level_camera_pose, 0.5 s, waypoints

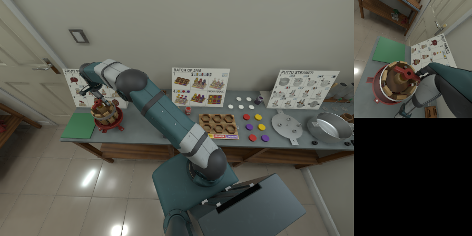R -445 633 514, 23 96 -18, -76 29 58, 74, tips 15 -12 123, 16 109 122, 6 43 74. Base. Head -25 58. Camera 891, 0 85 53, 100 0 0
R389658379523596482424529558074t500500500i500500500m500500500 B500500500 E500500

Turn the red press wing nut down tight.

R395658366523596482424529558071i499494501
